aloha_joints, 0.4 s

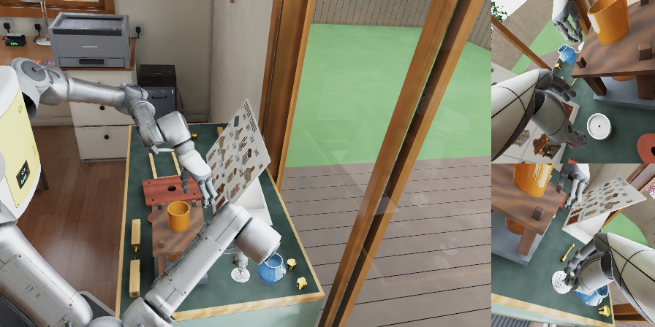R joints 39 40 -22 99 79 -86 -38, 641 -213 103, 0 0 -100, 18 98 0, 2, tips 17 41 134, 26 59 136, 7 60 135, -11 44 64. L joints 47 47 -58 127 45 -68 36, 551 65 105, 0 0 -100, -67 75 0, 74, tips 11 -6 134, 25 -96 135, 7 -96 135, -11 -44 71. Torso joints 722. Base. Camera 452 -827 866, 22 79 -57, 97 -21 9
[0.818, 0.827, -1.019, 2.224, 0.778, -1.179, 0.622, 0.71, 0.011, -0.006, 0.134, 0.025, -0.096, 0.135, 0.007, -0.096, 0.135, -0.011, -0.044, 0.071, 0.674, 0.702, -0.377, 1.730, 1.387, -1.508, -0.655, 0.02, 0.017, 0.041, 0.134, 0.026, 0.059, 0.136, 0.007, 0.060, 0.135, -0.011, 0.044, 0.064, 0.722, 0.000, 0.000, 0.000]

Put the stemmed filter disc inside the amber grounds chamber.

[0.705, 0.793, -1.060, 2.228, 0.594, -1.190, 0.710, 0.71, 0.011, -0.006, 0.134, 0.025, -0.096, 0.135, 0.007, -0.097, 0.135, -0.011, -0.043, 0.071, 0.841, 0.755, -0.322, 1.814, 1.604, -1.690, -0.588, 0.00, 0.017, 0.054, 0.130, 0.024, 0.051, 0.133, 0.007, 0.054, 0.132, -0.011, 0.046, 0.060, 0.722, 0.000, 0.000, 0.000]
